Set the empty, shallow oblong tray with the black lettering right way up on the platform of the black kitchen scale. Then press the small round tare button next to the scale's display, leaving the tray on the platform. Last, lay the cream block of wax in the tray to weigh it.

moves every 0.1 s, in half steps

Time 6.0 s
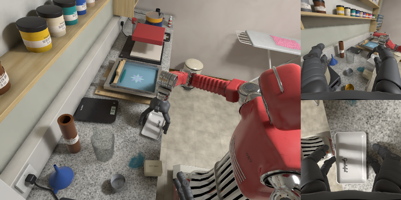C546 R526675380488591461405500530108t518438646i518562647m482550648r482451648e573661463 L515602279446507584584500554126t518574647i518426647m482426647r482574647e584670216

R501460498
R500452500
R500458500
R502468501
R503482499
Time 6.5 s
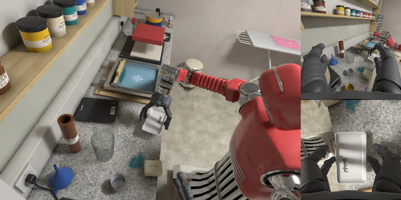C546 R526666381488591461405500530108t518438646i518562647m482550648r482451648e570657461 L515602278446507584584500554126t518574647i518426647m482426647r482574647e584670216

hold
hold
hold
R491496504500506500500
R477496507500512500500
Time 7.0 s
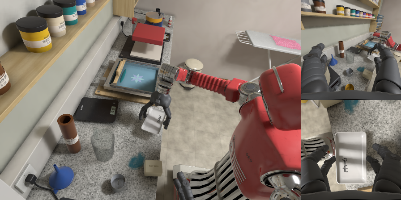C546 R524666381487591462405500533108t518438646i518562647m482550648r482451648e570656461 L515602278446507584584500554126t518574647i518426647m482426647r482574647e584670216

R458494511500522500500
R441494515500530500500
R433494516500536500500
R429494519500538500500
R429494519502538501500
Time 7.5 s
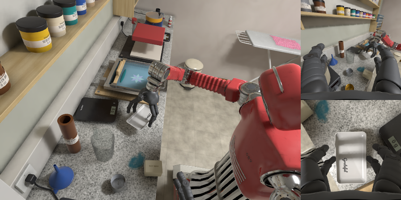C546 R507665385477591467419501558108t518438646i518562647m482550648r482451648e567654458 L515602278446507584584500554126t518574647i518426647m482426647r482574647e584670216

R429494519501538503500
R430492517501536503500
R428494516502538501500
R428494516500538500500
R430494517499536502500
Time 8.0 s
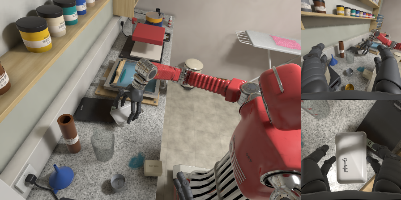C546 R488665390467592477443501582108t518438646i518562647m482550648r482451648e562650452 L515602278446507584584500554126t518574647i518426647m482426647r482574647e584670216

R429494519501538503500
R429494519502538501500
R427496518502538501500e472486454
R428498516501536503500e473486452
R429500514501536503500
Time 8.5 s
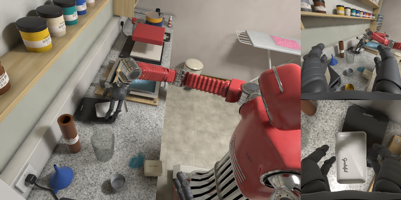C546 R468665395461592489473500596108t518438646i518562647m482550648r482451648e555646442 L515602278446507584584500554126t518574647i518426647m482426647r482574647e584670216

R428498516501538503500
R423504517500536500500
R423510517500530500500
R435516516501518503500
R454520513501508503500
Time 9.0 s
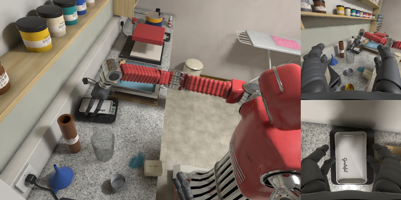C546 R449669399460592499498500600108t518438646i518562647m482550648r482451648e549637425 L515602278446507584584500554126t518574647i518426647m482426647r482574647e584670216

R476520508
R492514502
R501506498
R503500499
hold
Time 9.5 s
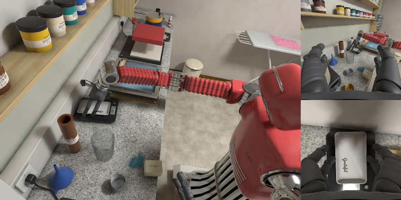C546 R447672400459591499498500600108t518438646i518562647m482550648r482451648e548637422 L515602278446507584584500554126t518574647i518426647m482426647r482574647e584670216

hold
Rm500489500r500511500
R502494501m500496500r500504500
Rm500501500r500499500
Rt500499500i500501500
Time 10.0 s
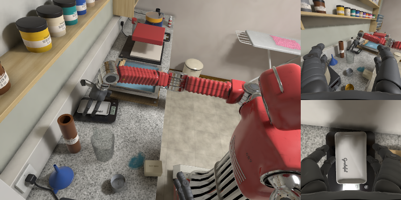C546 R447672400459591499498500600108t518438646i518562647m482551648r482449648e548637422 L515602278446507584584500554126t518574647i518426647m482426647r482574647e584670216

R501494498t500498500i500502500m500501500r500499500
Ri500502500
R501488498t500496500i500504500m500503501r500497501
R503482499i500503500m500503501
R510470499498504499500t500499500i500501500m500504500r500496500
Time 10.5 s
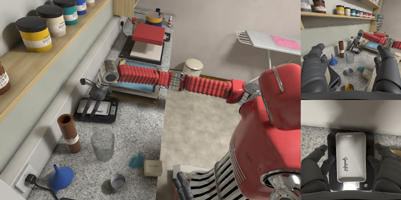C546 R447670400459591499499500600117t518433646i518566647m482555649r482446649e548636422 L515602278446507584584500554126t518574647i518426647m482426647r482574647e584670216

R519466500496510500500t500502500i500498500m500506499r500494499
R529468502494520498500t500503500i500497500m500506498r500494498
R537480502489528498500t500503500i500497500m500505498r500494498
R542488498488532497500t500502500m500503499
R543492499488532497500m500502499
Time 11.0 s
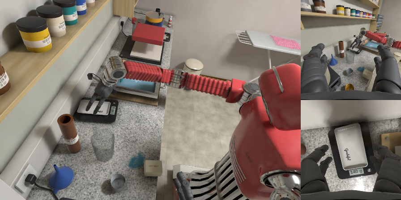C546 R455665400461592500518507598110t518437646i518563647m482561647r482439647e550637429 L515602278446507584584500554126t518574647i518426647m482426647r482574647e584670216

R543496499488532497500t500501500
R540500500489530498500e510530521
R531500500492524497500m500501500
R520498498494514498500
R512498500
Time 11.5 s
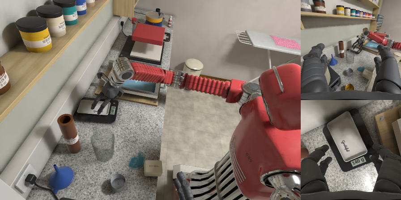C546 R464665400462593501540515590109t518438646i518563647m482562647r482438647e552643434 L515602278446507584584500554126t518574647i518426647m482426647r482574647e584670216

R504498500498502499500
hold
hold
R503504499
R503514499
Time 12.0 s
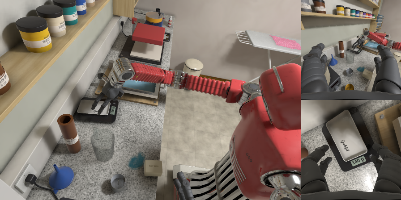C546 R464666400463593501541515590109t518438646i518563647m482563647r482438647e552643434 L515602278446507584584500554126t518574647i518426647m482426647r482574647e584670216

R502522501
R502520501
R501516498
R501510498
R501508498
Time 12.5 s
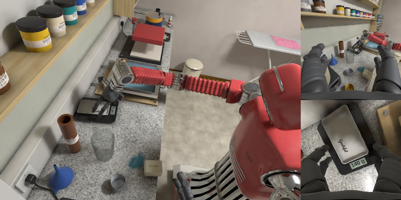C546 R464671400463593501541515590109t518438646i518563647m482563647r482438647e553646435 L515602278446507584584500554126t518574647i518426647m482426647r482574647e584670216

R503506499
R502508501 L502498501
R502510501
hold
hold
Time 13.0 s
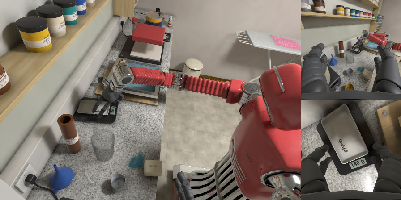C546 R464671400463593502541514590109t518438646i518563647m482562646r482438647e553646435 L516602278446507584584500554126t518574647i518426647m482426647r482574647e584670216

R501496498t500504500i500497500m500496500r500503500
R503482499t500507500i500493500m500492500r500506500
R504472498t500510500i500490500m500489500r500509500
R510466495499496502500t500510500i500489500m500488500r500511500
R532468480502492501500i500489500m500494500r500512500
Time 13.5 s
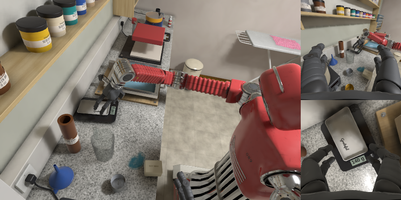C546 R465666399463593501539514591087t518449646i518551647m482550646r482449647e552644435 L515602279446507584584500554126t518574647i518426647m482426647r482574647e584670216

R556470464503490499500t500505500i500495500m500494500r500505500
R577474450504488500500t500504500i500495500m500495500r500504500
R585480445504486500500t500497500i500495500m500493500r500505500e510490530
R591488439504484498500t500507500i500480498m500480498r500520498e510468537
R591490439504486498500t500499500i500499500m500500501r500501500e508452531
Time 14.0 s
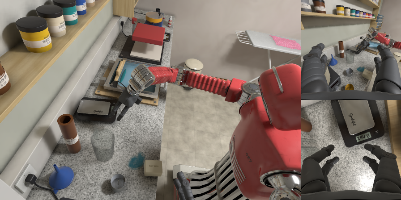C546 R486662385462593500528511595067t518454647i518537646m482537646r482463646e554642442 L515602279446507584584500554126t518574647i518426647m482426647r482574647e584670216

R590492434504484498500t500503500e504444519
R585492431504484498500t500502500i500507501m500508501r500493501e500446504
R581494426505484496500t500502500i500504500m500504500r500496500e493448488
R576492418505486496500e487456473
R571492415504486498500e484452462
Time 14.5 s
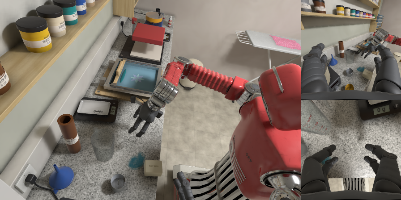C546 R507660366464593500515506599072t518456647i518544647m482544647r482456647e554629442 L516602279446507584584500554126t518574647i518426647m482426647r482574647e584670216

R565492413504484498500e482464450
R561490408504484498500e480472438
R556492405504486498500e481468429
R552496403504486498500e485460427
R549500408504486498500e487470423
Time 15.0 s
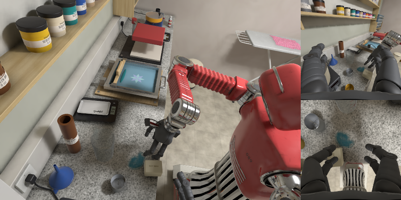C546 R522660342465594499502502600073t518456647i518544647m482545647r482456647e549619425 L516602279446507584584500554126t518574647i518426647m482426647r482574647e584670216

R543506414503486499500
R537514424503486499500
R522520450
R510520478500494500500
R502512494
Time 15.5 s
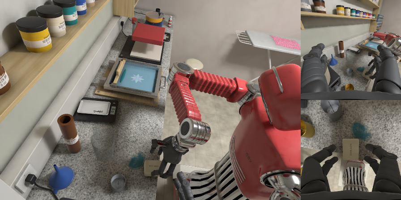C546 R528664328466594498493500600073t518456647i518544647m482545647r482456647e547619411 L515602279446507584584500554126t518574647i518426647m482426647r482574647e584670216

hold
R502498501
hold
R502498501
R500506500
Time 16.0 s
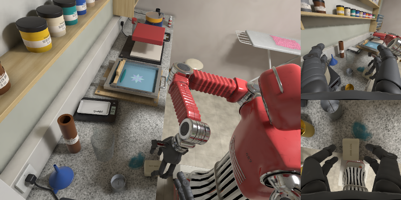C546 R528665328466594497493500600073t518456647i518544647m482545647r482456647e547619411 L515602279446507584584500554126t518574647i518426647m482426647r482574647e584670216

R498516499500502500500
R496528500
R494536498500502500500
R496532500
R498522499
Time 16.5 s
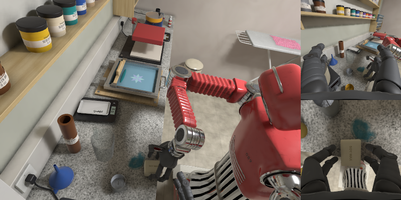C546 R526673328466594498494500600073t518456647i518544647m482545647r482456647e547624411 L515602279446507584584500554126t518574647i518426647m482426647r482574647e584670216

hold
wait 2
Rt500504500i500496500m500497500r500503500
R500498500t500505500i500495500m500495500r500505500
Rt500505500i500495500
Rt500505500i500495500m500495500r500505500
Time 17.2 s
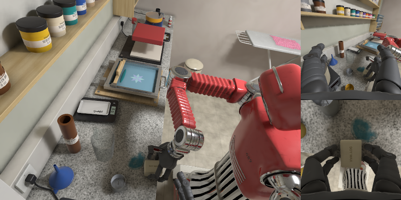C546 R526674328466594498494500600064t518460647i518540647m482541647r482459647e547624411 L515602279446507584584500554126t518574647i518426647m482426647r482574647e584670216

Rt500505500i500495500m500495500r500505500
Rt500505500i500495500m500495500r500505500
Rt500505500i500495500m500495500r500505500
Rt500505500i500495500m500495500r500505500
Rt500505500i500495500m500495500r500505500
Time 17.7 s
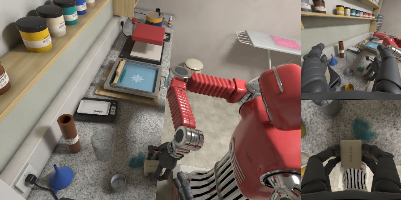C546 R526674328466594498494500600051t518467647i518534647m482534647r482466647e547625411 L515602279446507584584500554126t518574647i518426647m482426647r482574647e584670216

Rt500500499i500499500m500494500r500505500
Rt500504499i500494499m500494499r500506499
Rt500511497i500484496m500484496r500515496
Rt500518496i500475493m500476493r500524493
Rt500519495i500474493m500474492r500526492
R503492499
R503484499
R502468501
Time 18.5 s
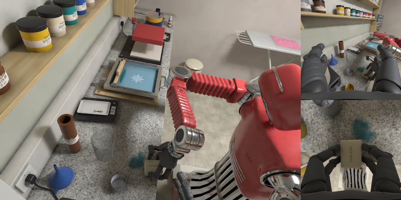C546 R526672328466594498494500600047t518469646i518532646m482532647r482469646e547624411 L515602279446507584584500554126t518574647i518426647m482426647r482574647e584670216

R502454501
R502450501
R503460499
R501476498
hold
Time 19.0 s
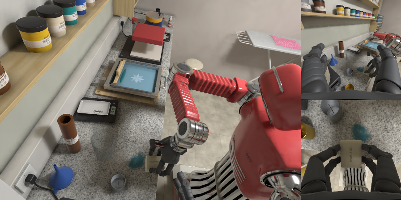C546 R526664328466594498494500600047t518469646i518532646m482532647r482469646e547619410 L515602279446507584584500554126t518574647i518426647m482426647r482574647e584670216

hold
hold
R497496512
R491494530
R481490556
R473488580
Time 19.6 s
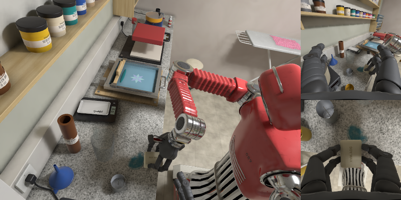C546 R524663334466594498494500600047t518469646i518532646m482532647r482469646e548619416 L515602278446507584584500554126t518574647i518426647m482426647r482574647e584670216

R464488598
R459488602
R452486602
R448484600502502501500
R442484598
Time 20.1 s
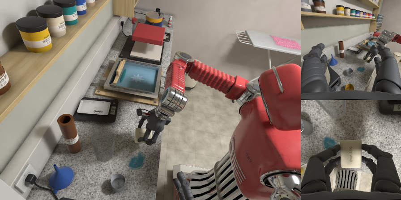C546 R512661360466594498494500600047t518469646i518532646m482532647r482469646e553621439 L515602279446507584584500554126t518574647i518426647m482426647r482574647e584670216

R438486593
R431486589
R426486586
R417484578
R411486569
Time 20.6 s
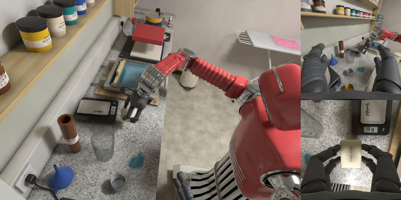C546 R492658383466594498495500600047t518469646i518532646m482532647r482469646e558622449 L515602279446507584584500554126t518574647i518426647m482426647r482574647e584670216

R405486553
R398486544
R398490537
R401496532
R410510526
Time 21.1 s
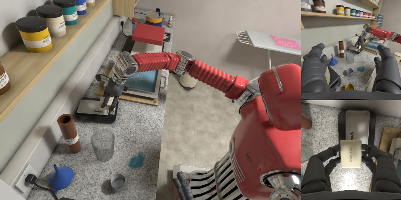C546 R466657395467594498495500600047t518469646i518532646m482532647r482469646e553621439 L515602279446507584584500554126t518574647i518426647m482426647r482574647e584670216

R418522524
R433534519
R456542513
R479542503
R494530498
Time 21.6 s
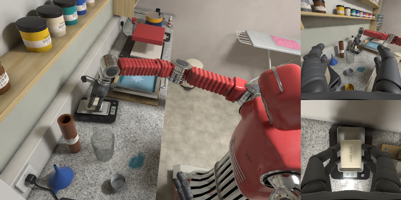C546 R451667400466594499495500600047t518469646i518532646m482532647r482469646e549624425 L515602279446507584584500554126t518574647i518426647m482426647r482574647e584670216

R499516497500502500500
hold
hold
hold
Rt500511498i500484497m500484497r500515497
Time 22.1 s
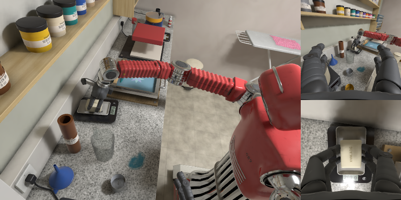C546 R451669400466594499496500600047t518469646i518532646m482532647r482469646e548625425 L516602279446507584584500554126t518574647i518426647m482426647r482574647e584670216

Rt500502500i500497500m500497500r500503500
R503496499t500499500i500501500m500501500r500499500
hold
Rt500499500r500499500
R502494501i500501500m500501500
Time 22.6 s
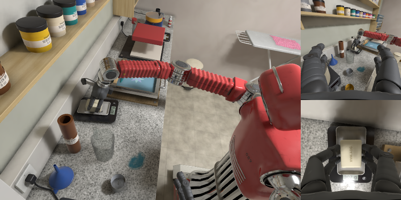C546 R451669400466594499496500600051t518467646i518534646m482534647r482466647e549625425 L515602279446507584584500554126t518574647i518426647m482426647r482574647e584670216

R503484499t500496500i500504500m500504500r500496500
R507470500t500491500i500508500m500508500r500492500
R522448500t500489500i500510500m500510500r500490500
R535434501r500492500
R556424502i500504500
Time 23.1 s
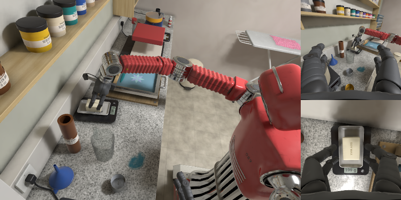C546 R455660400466594499496500600071t518456647i518543647m482543647r482457647e550621429 L515602279446507584584500554126t518574647i518426647m482426647r482574647e584670216

R570426502
R574434502
R572446503
R554464501
R535478501
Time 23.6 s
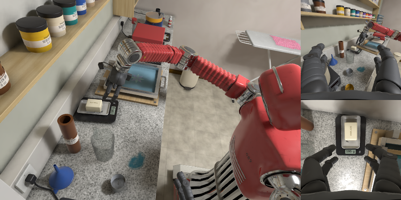C546 R471645401466594499496500600073t518455647i518545647m482544647r482456647e557616444 L516602279446507584584500554126t518574647i518426647m482426647r482574647e584670216

hold
R504494500
hold
R503496499
hold
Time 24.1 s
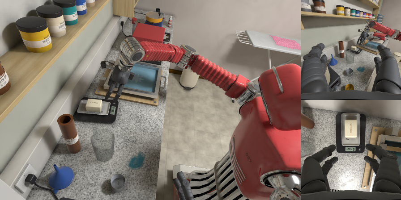C546 R473644401466594499496500600073t518455647i518545647m482544647r482456647e557615445 L515602279446507584584500554126t518574647i518426647m482426647r482574647e584670216

hold
hold
hold
hold
hold
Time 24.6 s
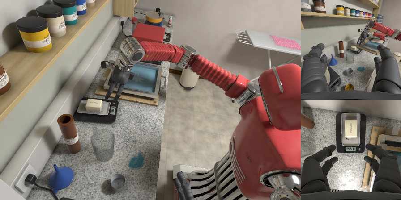C546 R473644401466594499496500600073t518455647i518545647m482544647r482456647e557615445 L516602279446507584584500554126t518574647i518426647m482426647r482574647e584670216

done
